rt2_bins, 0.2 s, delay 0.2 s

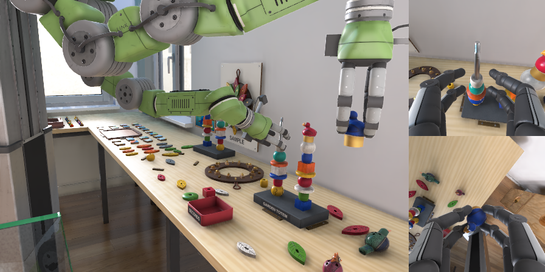R 603 -451 1108, 0 0 -100, -51 -86 0, 17, tips 18 -15 144, 18 18 145, -18 12 144, -18 -17 145. L 645 6 976, 76 42 -50, 48 -88 -1, 42, tips 18 29 147, 18 -29 147, -18 -29 147, -18 29 147. Base. Camera 325 -881 1191, 10 97 -22, 99 -11 1

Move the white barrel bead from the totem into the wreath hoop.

0 128 128 128 128 128 128 250 128 128 128 128 128 128 128 128 128 128 128 128 130 129 127 128 128 128 225 128 126 128 128 130 128 128 130 128 128 125 128 128 128 128
